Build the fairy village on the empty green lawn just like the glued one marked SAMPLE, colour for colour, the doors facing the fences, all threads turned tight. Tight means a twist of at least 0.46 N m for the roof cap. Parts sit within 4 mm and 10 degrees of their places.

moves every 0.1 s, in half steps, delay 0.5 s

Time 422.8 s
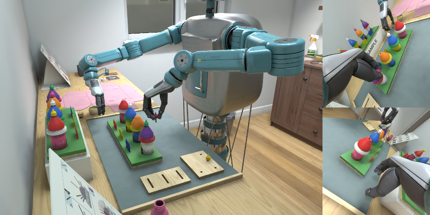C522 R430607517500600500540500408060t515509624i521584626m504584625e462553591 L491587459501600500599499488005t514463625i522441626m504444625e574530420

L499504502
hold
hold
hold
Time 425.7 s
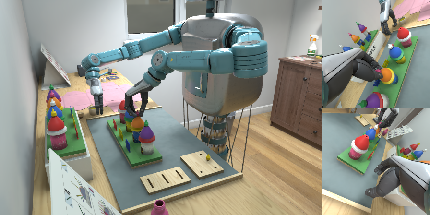C522 R428607521500600500517500401060t515509624i521584626m504584625e461555602 L478591467501600500599499488008t514465625i522440627m503444625e560533422

R500500500500502500500 L501468498t501506499i500496499m501494500
L508450496
L537460481e542478491
R500500500 L569486465
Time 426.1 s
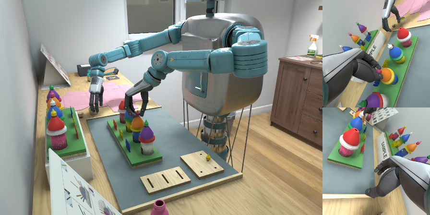C522 R426607525500600499489499401060t515509624i521584626m504584625e461554612 L478591467501600500599499488015t514468625i522437626m503439625e560532422

L589508454i499501500
L593520453
L593524453500500500500
L593524453
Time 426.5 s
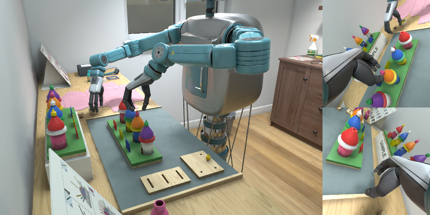C522 R426607526500600499488499401060t515509624i521584626m504584625e461554612 L481583465501600500599499488025t515473624i522433625m504433625e564529421

L594524451
L593524453
L593524453
L593524453500500500500
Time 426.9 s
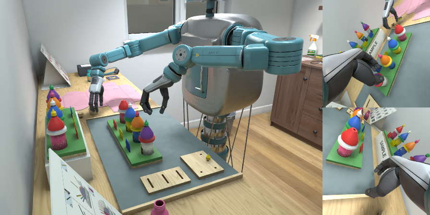C522 R426607526500600499488499401060t515509624i521584626m504584625e461554612 L500586456501600500599499488025t515474624i521433625m504433625e588531420

L591526451e600500556
L587532453
L571550463
L552566473
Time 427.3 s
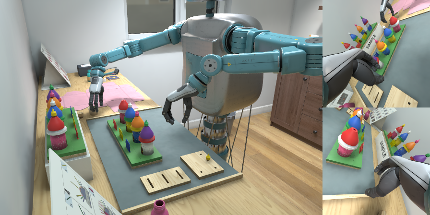C522 R426607526500600499488499401060t515509624i521584626m504584625e461554612 L519591446500600500599500488025t515474624i521434625m504433625e612532426

L530564483
L512550492
L503528500
hold
